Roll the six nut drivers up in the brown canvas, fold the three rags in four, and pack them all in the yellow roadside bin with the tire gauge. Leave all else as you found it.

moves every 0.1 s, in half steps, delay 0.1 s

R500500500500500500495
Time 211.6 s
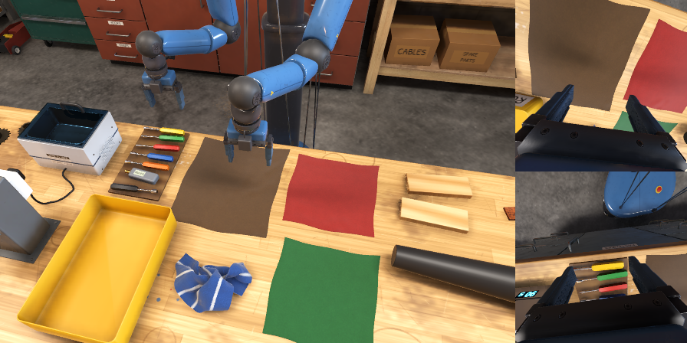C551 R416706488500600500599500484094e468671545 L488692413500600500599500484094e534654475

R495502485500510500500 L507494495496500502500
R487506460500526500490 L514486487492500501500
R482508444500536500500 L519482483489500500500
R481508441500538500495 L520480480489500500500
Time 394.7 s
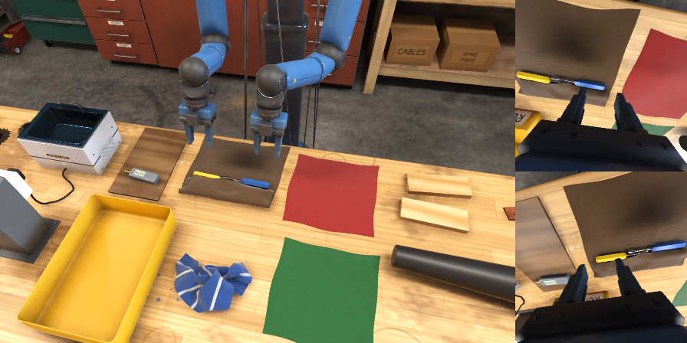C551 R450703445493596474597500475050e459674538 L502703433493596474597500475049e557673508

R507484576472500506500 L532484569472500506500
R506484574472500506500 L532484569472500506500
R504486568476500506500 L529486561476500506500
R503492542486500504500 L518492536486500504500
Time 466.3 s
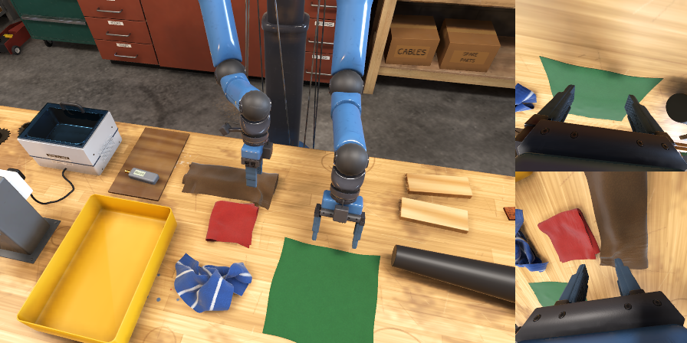C551 R491707408495598479524521595049e472678491 L542715362489591459597500475090e558673464

hold
L497540493
L495574485
L495562489
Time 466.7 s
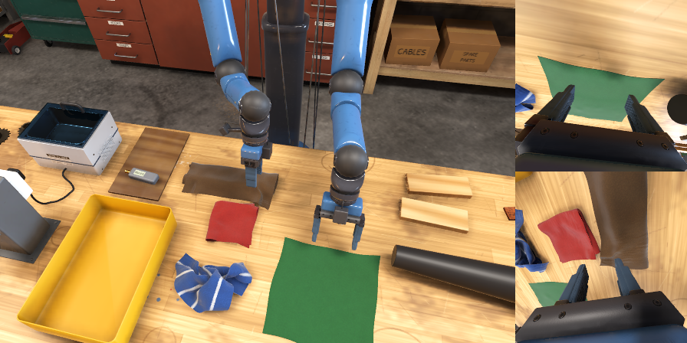C551 R491707408495598479525521595049e472678491 L541722361489591460597500475090e558672463

L498530495
L500516500
L501512502
L501508502
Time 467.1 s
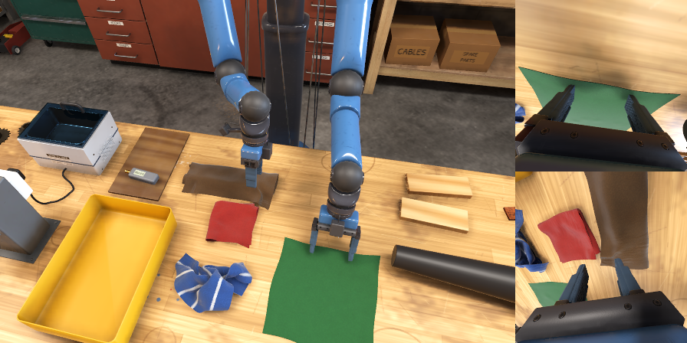C551 R491707408495598479525521595049e472678491 L541729360489591459597500475090e558672463

hold
hold
hold
L504504514
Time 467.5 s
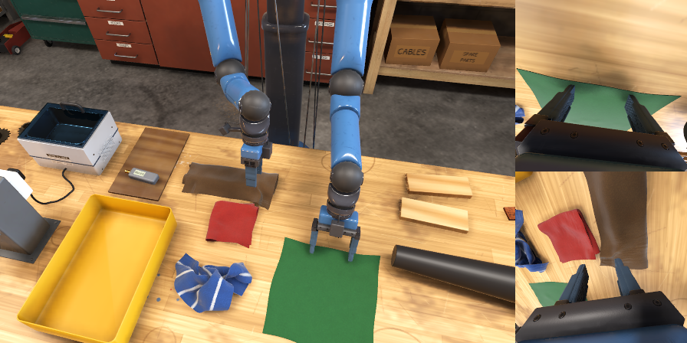C551 R491707408495598479525521595049e472678491 L541729360489591459597500475090e558672463

L506504528
L509504544502500499500
L512504556
L514504562504500500500
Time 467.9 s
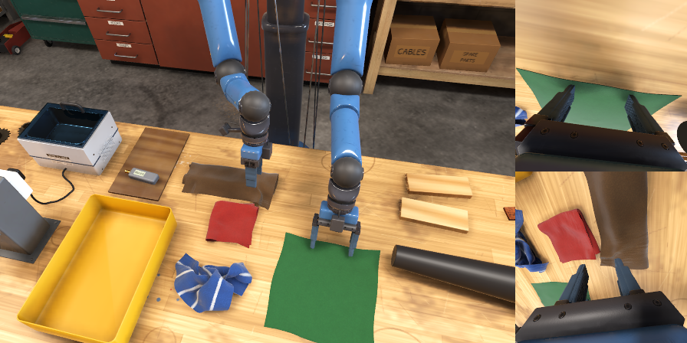C551 R491707408495598479525521595049e472678491 L542729366490591459597500475090e559677471

L515504563
L512504562504500498500
L512504562504500498500
L512504562504500500500
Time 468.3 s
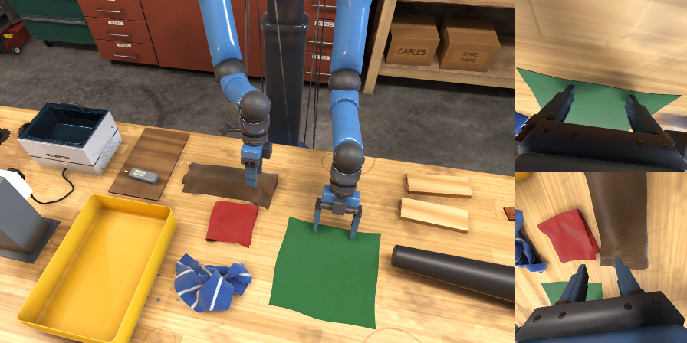C551 R491707408495598479525521595049e472678491 L545729379490591461597500475090e561684483

L513504564504500500500
L513504564
L512504562504500498500
L512504562
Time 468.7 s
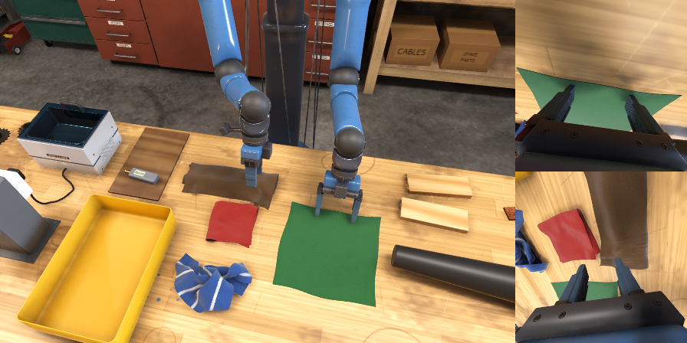C551 R491707408495598479525521595049e472678491 L548729392490592462597500475090e563688494

L514504562504500500500
L515504563504500500500
L513504564504500498500
L512504562504500498500
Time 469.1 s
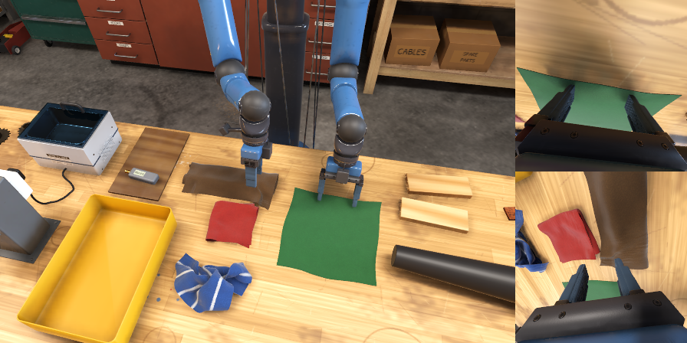C551 R491707408495598479525521595049e472678491 L551729405491593464597500475090e564690506

L512504562504500500500
L512504562504500500500
L511504561504500498500
L510504548
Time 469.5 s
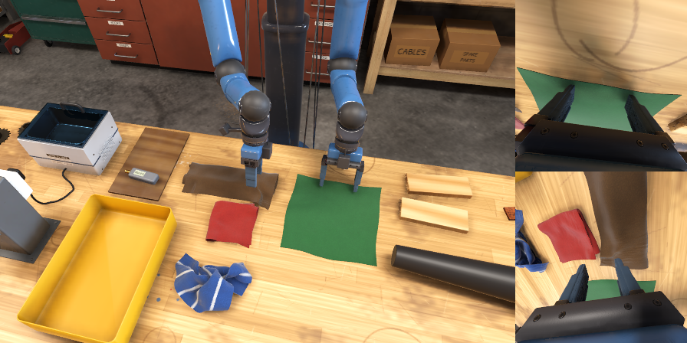C551 R491707408495598479525521595049e472678491 L554729418491594466597500475090e566691518

L507504532
L505504515
hold
hold
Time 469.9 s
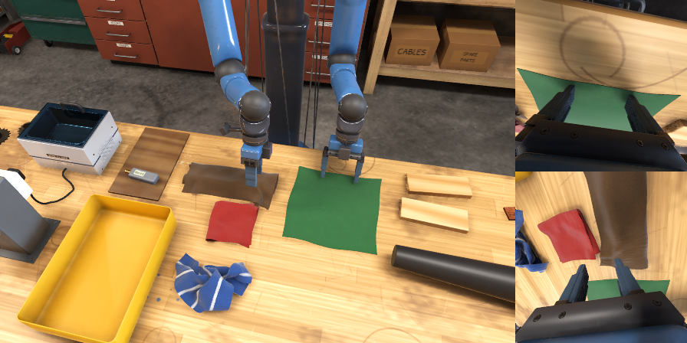C551 R491707408495598479525521595049e472678491 L555729424491594466597500475090e566691522

L501478502
L502458499502502499495
L506462489503516497496
L512478482504530494492
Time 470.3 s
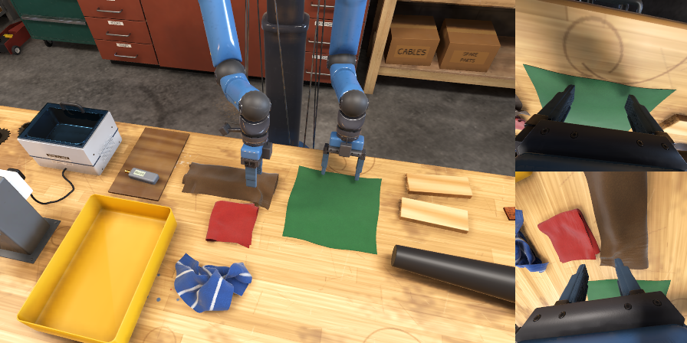C551 R491707408495598479525521595049e472678491 L556724423491594467596500473090e566691518

L514486477503536492500
L515488474505536491494
L516490476505536491500
R504500500 L516488476502536490496
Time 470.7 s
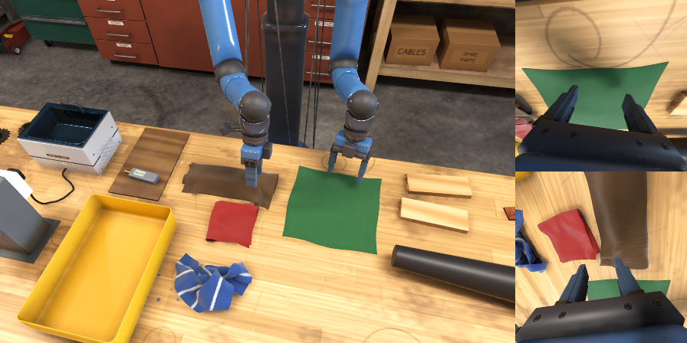C551 R491707408495598479525521595049e472678491 L559720418489596473586495448079e566691509

R520502500503500501500 L516488476502536490500
R537506499506500499500 L516488476503536492496
R546508500508500499500 L517488475503536492500
R548506499505500498500 L516488478505536491497
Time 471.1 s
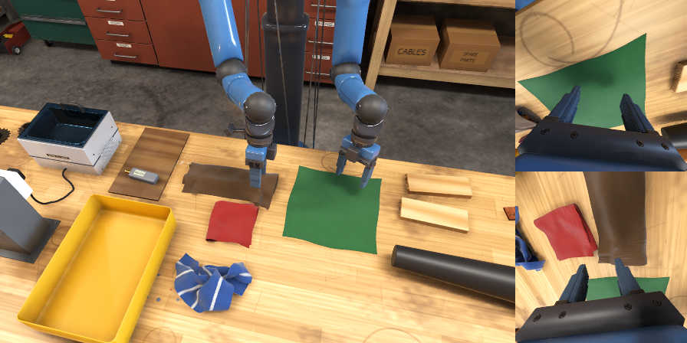C551 R496708407495598482525518595049e475676489 L562718413488597478567492427071e566689499

R548506499505500498500 L516488478505536491500
R546506500505500498500 L516488476502536490496
R545506498505500498500 L516488476502536490500
R548506499508500499500 L516488476503536492496
